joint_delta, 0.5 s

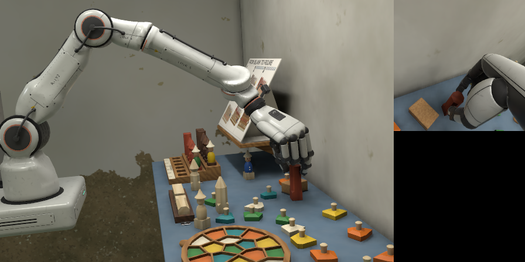R joints 4 34 87 -49 36 72, 803 -95 95, 16 13 -98, 63 -78 0, 19, tips 21 38 176, 22 95 178, 9 62 105, -14 57 94, -30 56 84. Torso joints 461. Base. Camera 398 -1310 433, 11 98 -17, 99 -12 -8

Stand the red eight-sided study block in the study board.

R500500500500500500491t500507500i500495499m500500500r499500500l501500500 B500500500
